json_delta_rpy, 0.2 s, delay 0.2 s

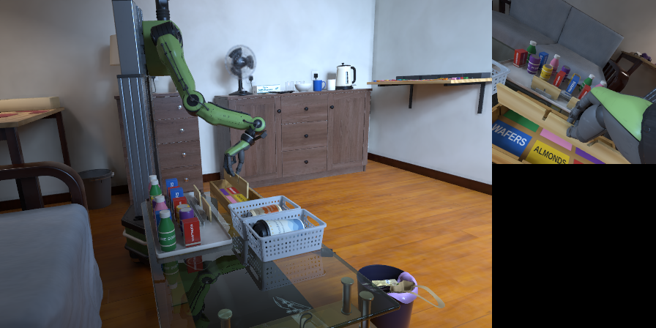R 330 -429 541, -6 -13 -99, -98 -20 8, 1, tips 15 39 125, 24 55 125, 7 56 125, -10 43 56. Base. Camera 253 -1746 903, 9 97 -24, 99 -11 -4

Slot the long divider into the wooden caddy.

{"arm": {"position": {"x": 0.0, "y": 0.0, "z": -2.0}, "rotation": {"roll": 0.0, "pitch": 0.0, "yaw": 0.5}, "grip": 0.00}}
